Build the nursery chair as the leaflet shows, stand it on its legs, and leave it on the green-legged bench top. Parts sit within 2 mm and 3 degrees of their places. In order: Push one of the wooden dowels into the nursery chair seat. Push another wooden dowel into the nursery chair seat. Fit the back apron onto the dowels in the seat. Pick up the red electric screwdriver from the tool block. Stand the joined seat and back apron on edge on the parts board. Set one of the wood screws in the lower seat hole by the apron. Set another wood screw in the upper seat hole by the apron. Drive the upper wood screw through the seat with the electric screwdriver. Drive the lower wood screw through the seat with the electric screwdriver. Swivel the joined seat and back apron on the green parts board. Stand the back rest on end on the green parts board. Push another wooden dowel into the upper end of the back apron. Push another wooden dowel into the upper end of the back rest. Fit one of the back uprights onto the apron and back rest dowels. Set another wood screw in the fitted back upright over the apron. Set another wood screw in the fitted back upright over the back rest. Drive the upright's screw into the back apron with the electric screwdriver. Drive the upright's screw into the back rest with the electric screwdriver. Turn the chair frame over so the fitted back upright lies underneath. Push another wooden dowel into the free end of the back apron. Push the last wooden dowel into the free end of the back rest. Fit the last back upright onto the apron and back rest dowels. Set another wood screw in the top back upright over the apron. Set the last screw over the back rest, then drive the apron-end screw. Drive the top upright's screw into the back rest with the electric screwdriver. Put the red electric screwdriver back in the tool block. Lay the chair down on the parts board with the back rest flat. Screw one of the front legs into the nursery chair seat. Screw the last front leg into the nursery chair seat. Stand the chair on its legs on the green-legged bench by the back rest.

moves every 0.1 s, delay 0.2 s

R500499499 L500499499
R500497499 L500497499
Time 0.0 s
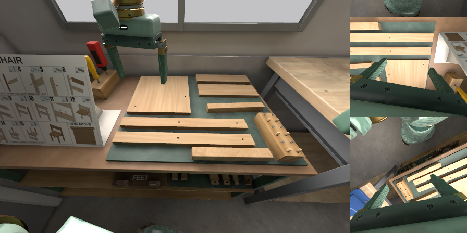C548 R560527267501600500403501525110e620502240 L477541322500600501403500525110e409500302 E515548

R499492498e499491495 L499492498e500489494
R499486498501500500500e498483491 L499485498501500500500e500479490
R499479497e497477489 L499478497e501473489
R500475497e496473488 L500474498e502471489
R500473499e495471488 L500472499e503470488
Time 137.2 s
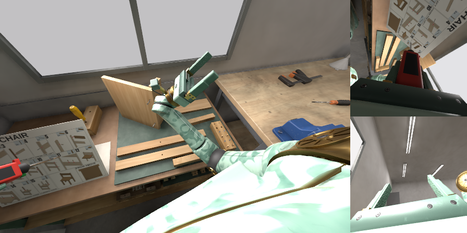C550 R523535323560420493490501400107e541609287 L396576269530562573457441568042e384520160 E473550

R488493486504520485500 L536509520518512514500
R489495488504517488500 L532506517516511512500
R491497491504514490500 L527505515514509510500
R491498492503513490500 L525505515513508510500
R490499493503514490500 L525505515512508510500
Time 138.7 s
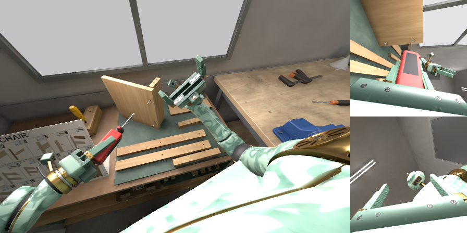C550 R501539312467420449426555461110e565608292 L449591299554517583540409492042e378574192 E473550

R486521507513523488500 L513500520e509514522
R488523509514522489500 L507499511501501501500
R490525511515521488500 L502499504
R492527513516521488500
R494528515517521489500
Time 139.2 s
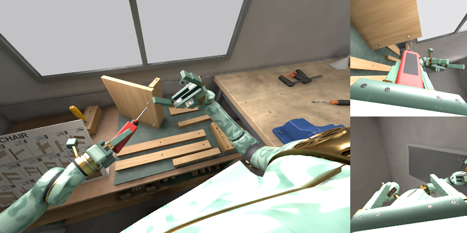C550 R493551316432443455433574507110e576605291 L457593308558514580546413481042e383583205 E473550

R494528516517521489500
R495527517517520489500
R496527517517520489500
R498527518518519489500
R501526519519519488500
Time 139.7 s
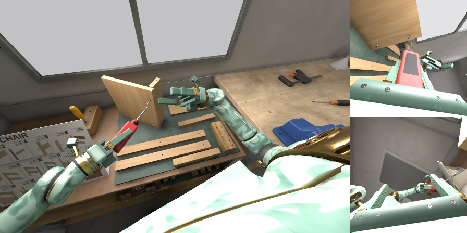C550 R490565324409471472460576552110e586602289 L457593308558513580546414481042e383583206 E473550

R504525521520518488500
R507524521520516488500
R510523522521515488500
R512522522522515488500
R512521523522515488500
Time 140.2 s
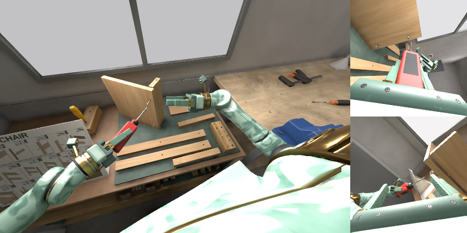C550 R491579335400496497496555583110e594598287 L457593308558513580546414481042e383583206 E473550

R513521523521515487500
R512521523521514488500
R512520523521514488500
R499519523517512490500e493505501
R479515524511508493500e476513512
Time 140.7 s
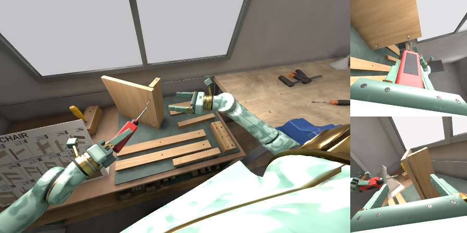C550 R497590348404513525527516595110e601595284 L457593308558514580546414481042e383583206 E473550

R467512522505504497500
R466508517
R475505510
R485502505
hold
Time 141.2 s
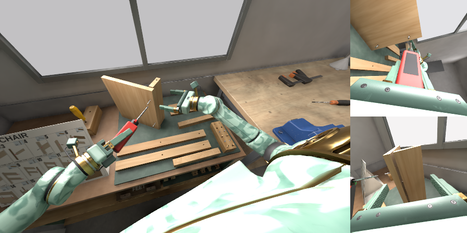C550 R486597358409516537538500593110e591600289 L457593308558514580546414481042e383583205 E473550

hold
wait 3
L499499499
hold
hold
R498500500
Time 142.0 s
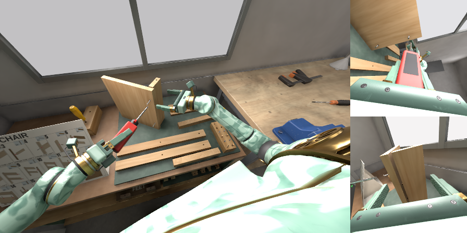C550 R483597359409517537538500593110e587601291 L456593308558514580546414481042e383583205 E473550

R490502503
R482504506500500499500
R478504507
R478504508
R479504508
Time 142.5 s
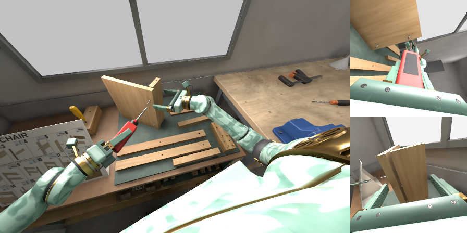C550 R478598361409517537537500593110e583602293 L456593308558514580546414481042e383583205 E473550

R480503508
R488501505
R496500501
hold
R501499499500500500460
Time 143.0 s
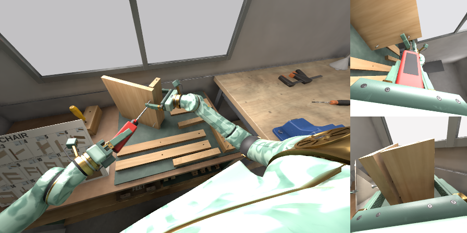C550 R469600364409517537537500593110e573603297 L457593308558513580546414481042e383583205 E473550

R500499500500499500460
R500500499499499500460
R499500498499500500460
R499500498500500500460
hold
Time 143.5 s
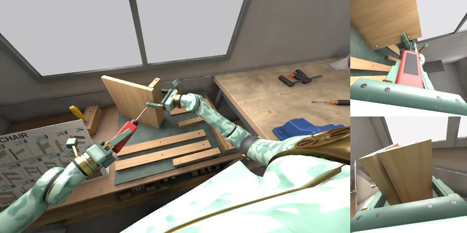C550 R469600364409517537537500593099e573603298 L456593308558514580546414481042e383583205 E473550

hold
hold
hold
R500500499
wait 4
R500500499499499500500
hold
hold
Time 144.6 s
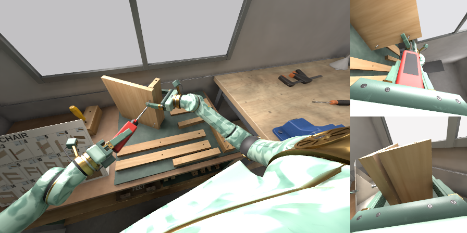C550 R469600364409517537538500593099e573603297 L456593308558514580546414481042e383583205 E473550

hold
hold
hold
hold
hold
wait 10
